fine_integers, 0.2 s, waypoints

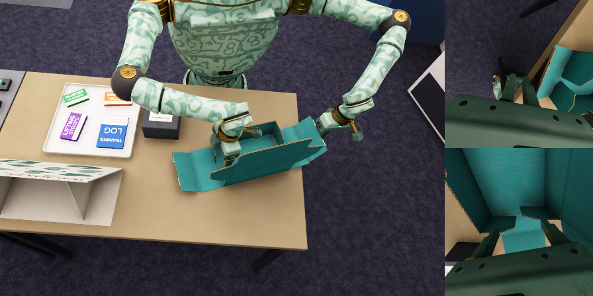R 542 -104 845, 3 -16 -99, 99 13 1, 87. L 510 260 798, 2 -29 -96, 8 -95 29, 16. Base. Camera 971 -242 1745, -44 15 -88, 20 98 6
54155,-10423,84538,19860,22583,-1480,8709,50981,25963,79818,28481,1221,161,1590,0,0,0

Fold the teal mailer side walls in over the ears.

54203,-10623,83581,19926,22553,-1615,8776,51398,23662,80728,25754,1094,361,1600,-7,6,-2
